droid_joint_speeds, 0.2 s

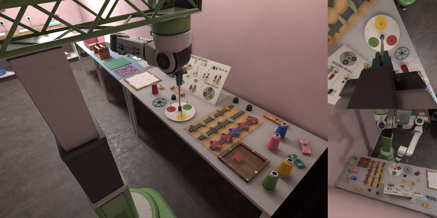R joints -106 89 107 118 -81 -75 101, 566 267 249, 0 0 -100, -91 42 0, 11. Torso joints 596. Base. Camera -71 -559 851, 41 68 -61, 82 -57 -8

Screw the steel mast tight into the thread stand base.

[0.06, 0.11, 0.11, -0.02, -0.05, 0.16, 2.03, 1.00, 0.008, 0.000, 0.000, 0.00]
